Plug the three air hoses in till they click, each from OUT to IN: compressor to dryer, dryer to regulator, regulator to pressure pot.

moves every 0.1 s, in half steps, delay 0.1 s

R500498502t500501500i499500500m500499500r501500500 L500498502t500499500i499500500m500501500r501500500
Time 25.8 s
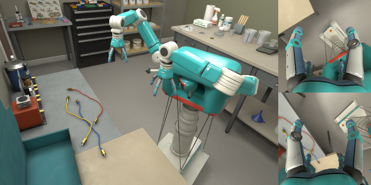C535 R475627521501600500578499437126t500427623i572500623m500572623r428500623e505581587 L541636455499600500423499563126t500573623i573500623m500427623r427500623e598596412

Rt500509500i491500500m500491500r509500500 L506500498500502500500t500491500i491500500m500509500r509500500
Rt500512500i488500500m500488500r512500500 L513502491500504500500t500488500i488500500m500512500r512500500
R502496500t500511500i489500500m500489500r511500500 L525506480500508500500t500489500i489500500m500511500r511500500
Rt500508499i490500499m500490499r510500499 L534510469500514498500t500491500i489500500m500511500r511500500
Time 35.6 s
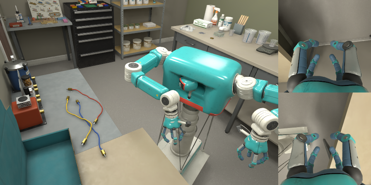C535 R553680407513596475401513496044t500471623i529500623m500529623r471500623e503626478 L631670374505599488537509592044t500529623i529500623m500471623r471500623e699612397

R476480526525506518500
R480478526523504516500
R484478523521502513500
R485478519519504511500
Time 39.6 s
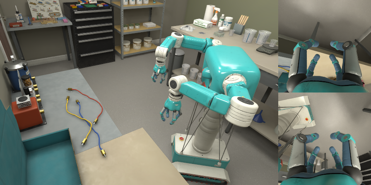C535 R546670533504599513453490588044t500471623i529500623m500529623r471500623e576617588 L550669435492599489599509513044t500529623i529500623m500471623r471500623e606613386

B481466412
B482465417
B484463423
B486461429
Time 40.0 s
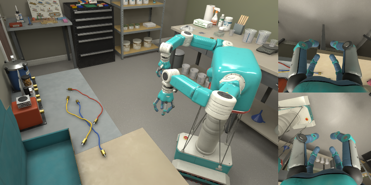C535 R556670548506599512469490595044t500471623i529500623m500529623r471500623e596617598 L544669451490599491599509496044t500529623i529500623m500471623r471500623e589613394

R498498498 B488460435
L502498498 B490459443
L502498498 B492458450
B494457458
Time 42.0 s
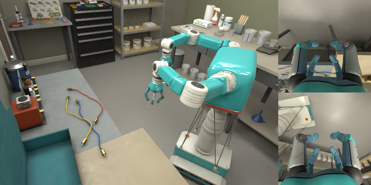C535 R559670566508599511484491598045t500471623i529500623m500529623r471500623e610617608 L531670472489599492598509481044t500529623i529500623m500471623r471500623e567612409

B535504538
L500498500 B542505540
B549506540
B554507540
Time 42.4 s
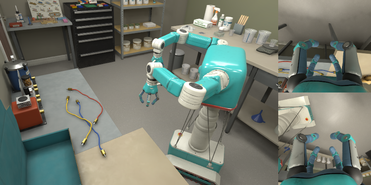C535 R541670562507599512474490596045t500471623i529500623m500529623r471500623e589617610 L523670466490599491599509491044t500529623i529500623m500471623r471500623e564612408

R500498498 B558508537
B562509533
B566510530
B568510528
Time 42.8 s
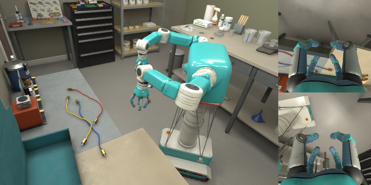C535 R512670554505599513459490591045t500471623i529500623m500529623r471500623e553617609 L510669456491599490599509507044t500529623i529500623m500471623r471500623e560612405

B569511528
R500498500 B572512528
B574513529
B574513531
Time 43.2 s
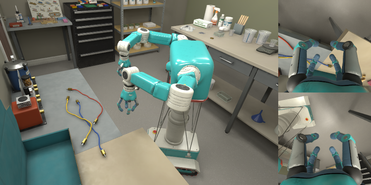C535 R481670544503599513446490584045t500471623i529500623m500529623r471500623e514617604 L492669447493599489597509521044t500529623i529500623m500471623r471500623e550612403

B573514530
B572514527
B570515525
B568515524
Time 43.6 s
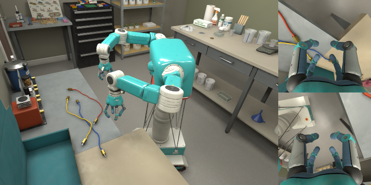C535 R450670528501599513434490574045t500471623i529500623m500529623r471500623e473617593 L476669434495599488593509536044t500529623i529500623m500471623r471500623e540612400

B564516522
B560517520
B556517517
R502496502 L500498500 B551518513
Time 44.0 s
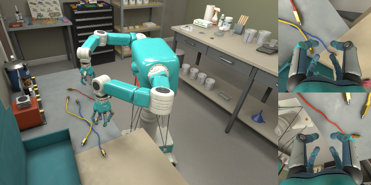C535 R424670511499599514425490565045t500471623i529500623m500529623r471500623e439617578 L463670421497599487587509548044t500529623i529500623m500471623r471500623e531612396

L502498500 B545519509
R504496500 L504496500 B540519506
B533520502
B526521497
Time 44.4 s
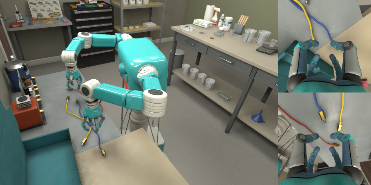C535 R408670497498599513419491558045t500471623i529500623m500529623r471500623e414617564 L455670411498599487583509556044t500529623i529500623m500471623r471500623e525612393

B520521493
B513522488
R502496502 B506522484
L502496502
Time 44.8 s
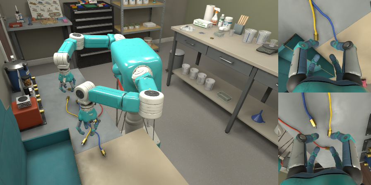C535 R401670491497599513417490555045t500471623i529500623m500529623r471500623e403617557 L451670407498599487580509559044t500529623i529500623m500471623r471500623e521612391

hold
hold
L504498500
hold
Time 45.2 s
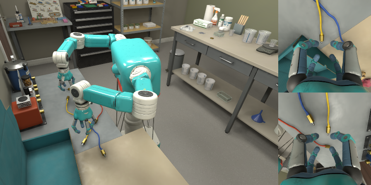C535 R399670494498599513419490558045t500471623i529500623m500529623r471500623e403617560 L446670408498599487582509556044t500529623i529500623m500471623r471500623e515612389

hold
hold
hold
hold
hold
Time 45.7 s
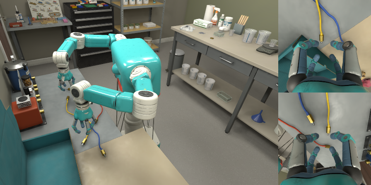C535 R399670494498599513419490558045t500471623i529500623m500529623r471500623e403617560 L446670409498599487582509556044t500529623i529500623m500471623r471500623e515612389

R500506500 L500506500 B500500500
R496516500 L498514502500502500500
R488534497500502500500 L490530503
R492542497 L498538504500504502500
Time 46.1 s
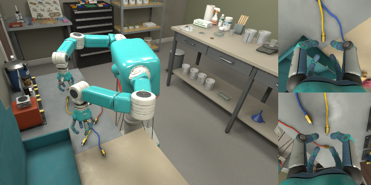C535 R397672494498599513419491558045t500471623i529500623m500529623r471500623e402618560 L444672409498599487583509555044t500529623i529500623m500471623r471500623e513613389

R492546495500502500500 L500544504
R486548495500502500500 L492544505500504500500
R488538497500502500500 L492534503
R498522500 L498520502498502500500
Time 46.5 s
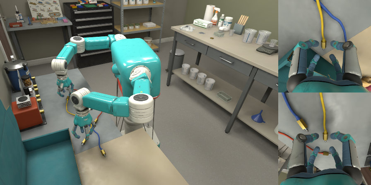C535 R395683493498599514420490559045t500471623i529500623m500529623r471500623e403624558 L444681409497599487584509553044t500529623i529500623m500471623r471500623e512617388

R500508502500502502500 L498508502
R498500502 L496500502
hold
hold
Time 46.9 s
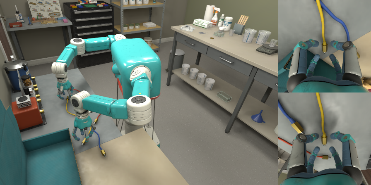C535 R395686493498599514420490560045t500471623i529500623m500529623r471500623e403626558 L443684410497599486585509553044t500529623i529500623m500471623r471500623e510618388

hold
hold
R502502500 L502502500
R502506500 L502506500
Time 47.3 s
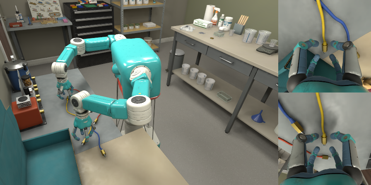C535 R395686493498599514420490560045t500471623i529500623m500529623r471500623e403626558 L443684410497599486585510553044t500529623i529500623m500471623r471500623e510618388

R502512500498500498500 L500514500502502500500
R500516500 L500518500
R500518500 L502518500
R502516500 L502516500
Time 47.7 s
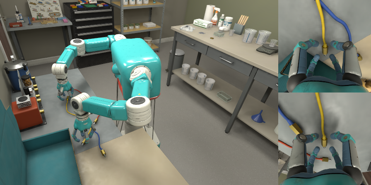C535 R395689493499599513420491560045t500471623i529500623m500529623r471500623e403628558 L443687410497599487585509552044t500529623i529500623m500471623r471500623e510620388

R502510502 L502510500
R500506502 L502506500
hold
Li501500501
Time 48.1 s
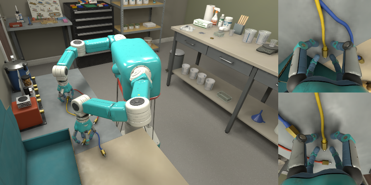C535 R395691493499599513420491560044t500471623i529500623m500529623r471500623e403630558 L443690410497599487585509552044t500529623i528500622m500471623r471500623e510620388

hold
Lt500501501
Rt500504500i496500500m500496500r504500500 Lt500497500i498500501m500503500r503500500
R500502500t500505500i495500500m500495500r505500500 L502504500t500496501i497500501m500504501r504500501
Lm500504500r504500500
R502500500t500504500i495500500m500495500r505500500 L502502500t500496500i496500500m500505500r505500500
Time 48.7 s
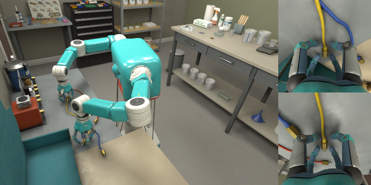C535 R395691493499599512420492560038t500475623i526500623m500526623r474500623e403630558 L443690410497599488585509552039t500526623i527500623m500473623r473500623e510620388

Rt500504500i495500500m500495500r505500500 Lt500495500i496500500m500505500r505500500
Rt500504500m500495500r505500500 L502500500t500495500i496500500m500505500r505500500
R500500500t500504500i495500500m500495500r505500500 Lt500495500i496500500m500505500r505500500
Rt500504500i495500500m500495500r505500500 Lt500495500i496500500m500505500r505500500
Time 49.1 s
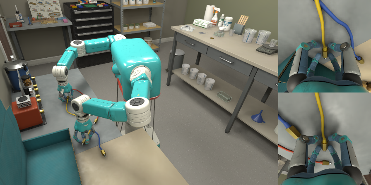C535 R395692493499599512420491560029t500479623i521500623m500521623r479500623e403630558 L443690410497599488585509552030t500521623i523500623m500478623r478500623e509621388

Rt500504500m500500499r501500500 Lt500495500i496500500m500505500r505500500
Rt500504500i495500500m500500499r500500499 Lt500495500i496500500m500500499r500500499
Rt500504500i495500500 L502500500t500495500i496500500m500500499r500500499
Rt500504500i495500500 Lt500495500i496500500
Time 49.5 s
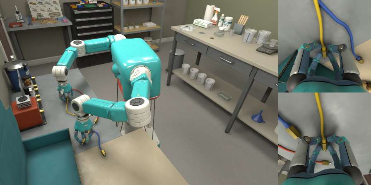C535 R395692493499599513420491560024t500483623i516500623m500520623r480500624e403630558 L443690410497599487585509552022t500516623i519500623m500481624r481500624e509621388

Rt500502500i495500500 Lt500499500i496500500
Rt500505498i491500496m500491497r509500497 Lt500499500i499500500
Rt500519489i473500482m500472484r528500484 Lt500486492i481500489m500520490r520500490
Rt500529477i462500463m500460467r541500467 Lt500475482i466500474m500536475r536500475
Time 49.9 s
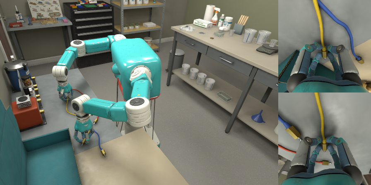C535 R395692493499599513420491560021t500485623i513500624m500520623r480500623e403630558 L443690410497599487585509552020t500513623i516500623m500480623r480500623e509620388

Rt500531474i459500457m500459462r542500461 Lt500468473i459500460m500543461r542500462
Ri460500458m500461464r540500463 Li461500462m500540463r539500464
R502496500 L500498500t500470474m500540463
R502490500t500529476 L500492500i463500463
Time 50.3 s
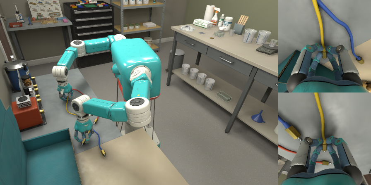C535 R395692493499599513420491560014t500489621i511500622m500516621r484500621e403630558 L443690410497599487585509552013t500510622i512500621m500484621r485500621e509621388

R502482500i461500459 L500482500500500502500
R500472502500498500500 L500472502
R500464504500496500500 L500464506
R498460506500490500500e498470504 L495460512500504500500
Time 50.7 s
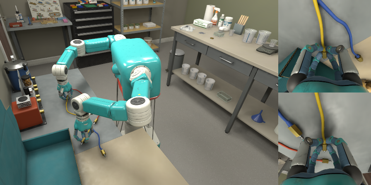C535 R395689493499599513420491559014t500489621i511500622m500516621r484500621e403628558 L443687410497599487585510552013t500510622i512500621m500484621r485500621e510619388

R497460508500482500500e497470510 L489460519500508500500
R493460513500474502500 L484460529500512500500
R489462519500466500500 L479464538500514500500
R486468525500456500500 L471472548500518500500
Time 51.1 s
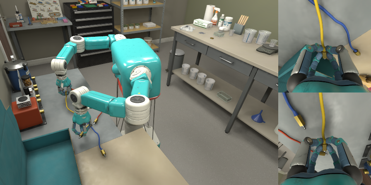C535 R394681495497599513413491549014t500489621i511500622m500516621r484500621e402622560 L441679414496599487588510547013t500510622i512500621m500484621r485500621e508618388

R484478529502446502500 L468480554500522500500e444506506
R482486529502442502500 L464486561500524500500e438508508
R480488532500440502500 L462490563500524500500e433510513
R480488532500438500500 L463492565500524500500
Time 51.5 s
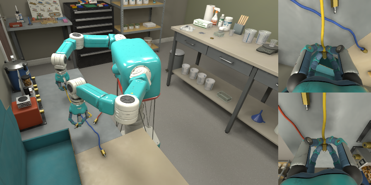C535 R390676501492599511401491512014t500489621i511500622m500516621r484500621e399620567 L433674426494599488594510533013t500510622i512500621m500484621r485500621e496619390

R480488532500438500500 L461490565500524500500
R482488531500438502500 L460490563500526502500
R482488533502438502500 L463490565500526502500
R480488534502438502500e489490545 L463490565500524500500
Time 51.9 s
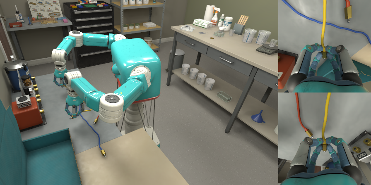C535 R385674507488599506406491466014t500489621i511500622m500516621r484500621e396619577 L425673440492599489598510514013t500510622i512500621m500484621r485500621e481622394

R480488532500438502500 L463490565500524500500
R480488532500438502500 L463490565500526502500
R480488534502440500500 L462490563500526502500
R482488529502444500500 L466492557500522500500
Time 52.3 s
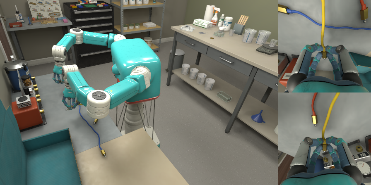C535 R380672514486599500432490428014t500489621i511500622m500516621r484500621e394618587 L416671454489599491599510495013t500510622i512500621m500484621r485500621e467624402

R484490525500450502500 L470492550500520500500
R487492521500458502500 L475494542500516502500
R491492519500466500500 L481494535500514502500
R495494512500476500500 L486494525500510500500
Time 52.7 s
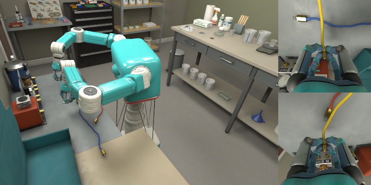C535 R376671520487599494466490406014t500489621i511500622m500516621r484500621e393619596 L408670466488599493597511479013t500510622i512500621m500484621r485500621e455624411

R497494508500484502500 L491494517500506500500
hold
R500496502500498500500
hold
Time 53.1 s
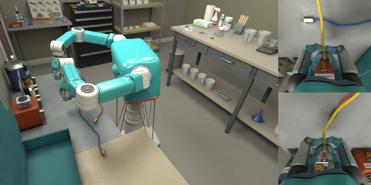C535 R375670522488599493476490403014t500489621i511500622m500516621r484500621e393619597 L407670469488599493596510475013t500510622i512500621m500484621r485500621e454624413

hold
hold
hold
hold
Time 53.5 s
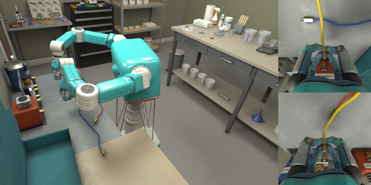C535 R375670522488599493476490403014t500489621i511500622m500516621r484500621e393619597 L407670469487599493596510475013t500510622i512500621m500484621r485500621e454624413

L504496500
hold
hold
hold
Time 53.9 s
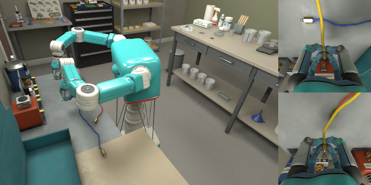C535 R375670522488599493476490403014t500489621i511500622m500516621r484500621e393619597 L407670469487599493596510475013t500510622i512500621m500484621r485500621e454624413

R498502498 L496502498
R489506493 L487506493
R479514487 L477512488
R471520482 L467516482
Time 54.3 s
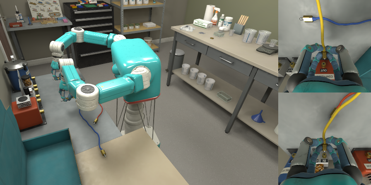C535 R373671521488599493476490403014t500489621i511500622m500516621r484500621e393620595 L405671468488599493596510475013t500510622i512500621m500484621r485500621e454625413

R462526479498500502500e500510472 L458522479
R456530475e502512468 L454526477
R456528475e501522460 L454524475
R460526477e503522464 L458520477
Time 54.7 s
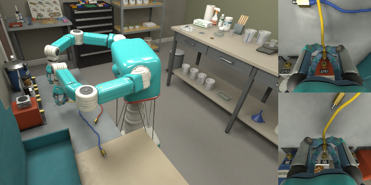C535 R366677516487599492476490403014t500489621i511500622m500516621r484500621e393622590 L396676464488599493596510475013t500510622i512500621m500484621r485500621e452627414

R466516480 L465514481
R473508484 L473508484498502502500
R483504489 L483504489
R492500495 L492500495
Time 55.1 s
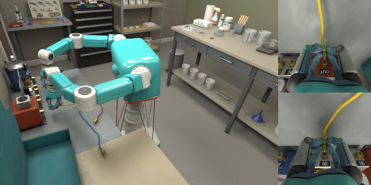C535 R358682512487599492476490403014t500489621i511500622m500516621r484500621e394626583 L388680459487599493596511475013t500510622i512500621m500484621r485500621e451630416

R496498498 L496498498
R500496500 L500496500
R502496500
hold
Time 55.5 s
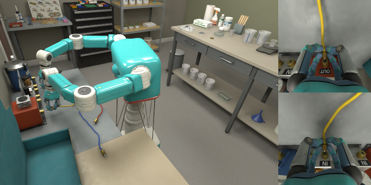C535 R356683511487599492476490403014t500489621i511500622m500516621r484500621e394627581 L386681459487599493596511474013t500510622i512500621m500484621r485500621e450630417

hold
R500496498 L500496498
R496496498 L498496496
R494498494 L494498494500498500500
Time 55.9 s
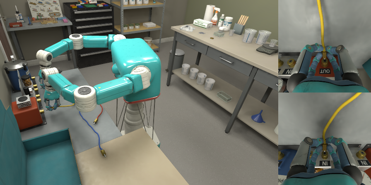C535 R356683511487599492476489403014t500489621i511500622m500516621r484500621e394627581 L386680458487599492596511474013t500510622i512500621m500484621r485500621e450630417

R491498493500498502500 L490498495
R489496493 L490496495
R488496495 L490496495
R490496495 L492496495
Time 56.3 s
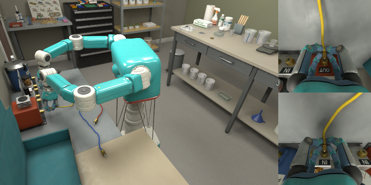C535 R354683510487599492477489403014t500489621i511500622m500516621r484500621e395627578 L384680457487599492596511475013t500510622i512500621m500484621r485500621e450630418

R492496495 L492498495
R494496494 L491496493
R492494495 L492496495
L492496495
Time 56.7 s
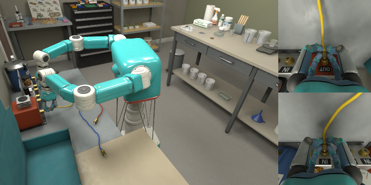C535 R352683509487599493477490403014t500489621i511500622m500516621r484500621e396628575 L383680456488599493596510475013t500510622i512500621m500484621r485500621e449630418

hold
hold
L494496494
L487496491
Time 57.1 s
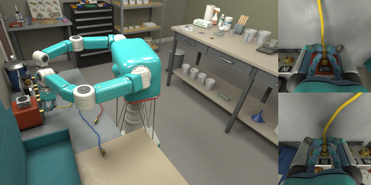C535 R352683508487599493477490403014t500489621i511500622m500516621r484500621e396628575 L382681456488599493596510475013t500510622i512500621m500484621r485500621e449630419

R494494496 L483496489
R492494497 L481496487
R485494493 L479496485
R481496489
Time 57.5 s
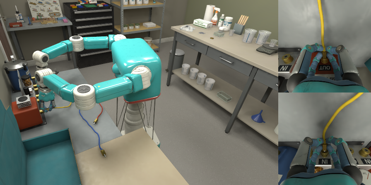C535 R352683508487599493477490403014t500489621i511500622m500516621r484500622e396628574 L381681455488599493596510475013t500510622i512500621m500484621r485500621e448630419

R481496489 L483496489
R479496489
R481496489
hold
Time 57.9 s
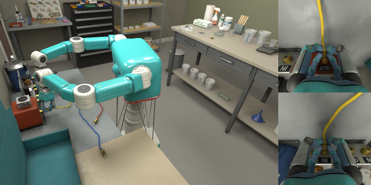C535 R350683507488599493477491403014t500489621i511500622m500516621r484500621e397628570 L381681455488599493596509474013t500510622i512500621m500484621r485500621e448630420

hold
R492498497 L487496493
R496498498 L494496496
R500498502 L500496500
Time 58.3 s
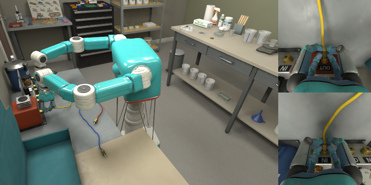C535 R350683507487599493477490403014t500489621i511500622m500516621r484500621e397628571 L381681455488599493596510475013t500510622i512500621m500484621r485500621e448630419

R504496504 L504496502
R504496504 L506496504
hold
R504496504
